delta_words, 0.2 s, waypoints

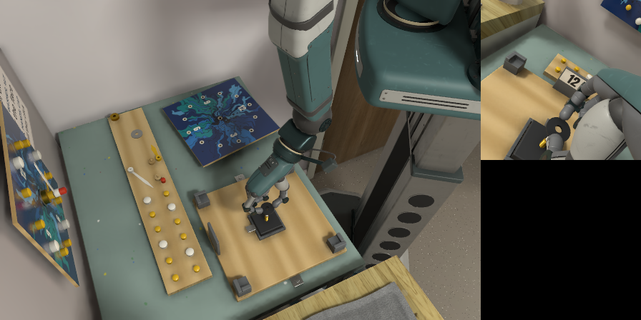R 54 764 432, 8 98 -20, -92 -1 -39, 13, tips 17 27 107, 18 65 108, 6 44 67. Base. Camera 840, 0 80 60, 100 1 0

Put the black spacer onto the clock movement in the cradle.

R right 1 down 22 close 2t500501499i501497499m500501499 B500500500
